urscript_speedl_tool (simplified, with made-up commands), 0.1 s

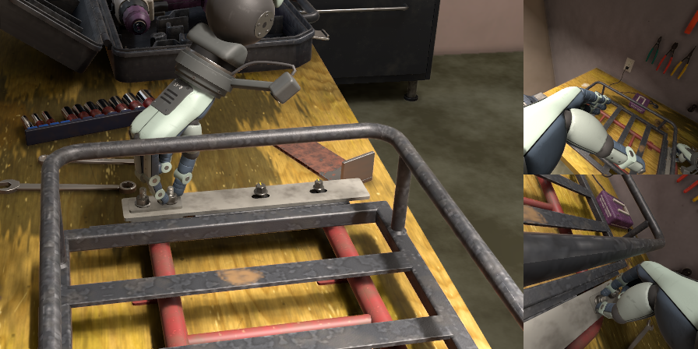R -86 482 789, 0 100 0, -81 0 -59, 2, tips 10 29 105, 16 49 105, 6 38 58, -8 36 51. L 242 119 584, -71 53 46, 44 -17 88, 81, tips 13 10 103, 18 -89 104, 3 -89 105, -11 -90 102. Camera 1470, 1 50 86, 100 -2 0

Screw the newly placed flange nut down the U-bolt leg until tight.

right: speedl(in_tool([0.000, 0.000, 0.000, 0.00, 0.00, 0.00]), a=5)
right: rq_move(255)
right: set_thumb([0.000, 0.000, 0.000])
right: set_index([0.000, 0.000, 0.000])
right: set_middle([0.000, 0.000, 0.000])
right: set_ring([0.000, 0.000, 0.000])
left: speedl(in_tool([0.000, 0.000, 0.000, 0.00, 0.00, 0.00]), a=5)
left: rq_move(0)
left: set_thumb([0.000, 0.000, 0.000])
left: set_index([0.000, 0.000, 0.000])
left: set_middle([0.000, 0.000, 0.000])
left: set_ring([0.000, 0.000, 0.000])
